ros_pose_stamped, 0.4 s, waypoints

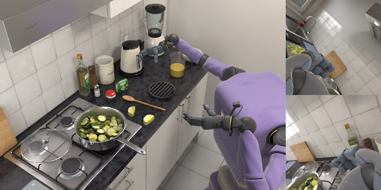R 521 -449 1228, 48 78 -40, 82 -56 -9, 83, tips 17 -11 104, 26 92 107, 7 92 107. L 450 140 1335, 38 -92 -7, -92 -38 7, 83, tips 17 11 104, 26 -92 107, 7 -92 107. Camera 849 1027 2173, -15 -77 -62, -98 20 -1
right_pose: {position: {x: 0.5208, y: -0.4488, z: 1.2277}, orientation: {x: -0.750, y: -0.369, z: -0.466, w: 0.290}}
right_gripper: {position: 0.0826}
right_thumb: {thumb_x: 0.0167, thumb_y: -0.0109, thumb_z: 0.1042}
right_index: {index_x: 0.0263, index_y: 0.0918, index_z: 0.1066}
right_middle: {middle_x: 0.0072, middle_y: 0.0918, middle_z: 0.1066}
left_pose: {position: {x: 0.4502, y: 0.1402, z: 1.3348}, orientation: {x: 0.622, y: -0.387, z: 0.552, w: 0.398}}
left_gripper: {position: 0.0826}
left_thumb: {thumb_x: 0.0167, thumb_y: 0.0108, thumb_z: 0.1042}
left_index: {index_x: 0.0263, index_y: -0.0917, index_z: 0.1066}
left_middle: {middle_x: 0.0072, middle_y: -0.0917, middle_z: 0.1066}

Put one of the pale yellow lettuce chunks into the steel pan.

right_pose: {position: {x: 0.5704, y: -0.4349, z: 1.0811}, orientation: {x: -0.761, y: -0.475, z: -0.385, w: 0.218}}
left_pose: {position: {x: 0.4503, y: 0.1401, z: 1.3347}, orientation: {x: 0.622, y: -0.387, z: 0.552, w: 0.398}}
